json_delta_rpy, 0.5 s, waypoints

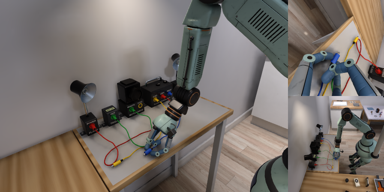R 364 207 16, 8 67 -73, 90 26 34, 23, tips 0 -16 141, -18 -11 96, -17 14 145. Base. Camera -32 488 494, 73 -51 -46, -60 -80 -6

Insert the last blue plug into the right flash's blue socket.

{"arm": {"position": {"x": -0.3, "y": 1.1, "z": -3.5}, "rotation": {"roll": 0.1, "pitch": 0.4, "yaw": 0.1}, "grip": 0.29, "thumb": {"thumb_x": 0.0, "thumb_y": -0.1, "thumb_z": 0.0}, "index": {"index_x": 0.0, "index_y": -0.1, "index_z": -0.3}, "middle": {"middle_x": -30.0, "middle_y": -4.4, "middle_z": 3.8}}, "base": {"forward": 0.0, "left": 0.1, "turn_left": 0.0}}
